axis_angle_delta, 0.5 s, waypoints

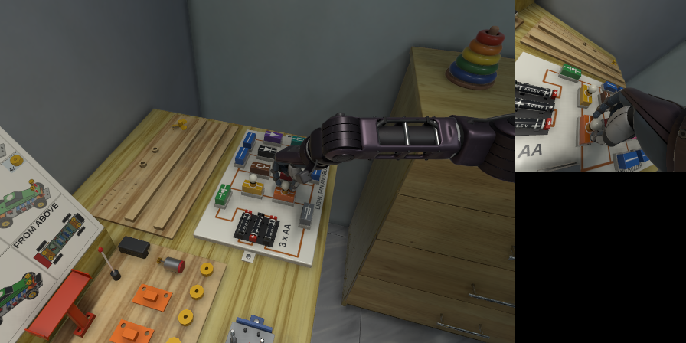R 499 -616 69, 0 0 -100, 46 -89 0, 10, tips 7 23 105, 19 55 106, 5 38 59, -9 35 53, -18 34 47. Base. Camera 679 -171 568, -18 -69 -70, -97 23 2

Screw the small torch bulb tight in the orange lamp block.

rotation: 0.08 0.67 -0.73 0.7; gripper: 0.0; thumb: 0.5 1.7 -0.2; index: -0.1 -1.8 -0.4; middle: 0.0 0.0 0.0; ring: 0.0 0.0 0.0; little: 0.1 0.0 -0.1
base: 0.0 0.0 0.0
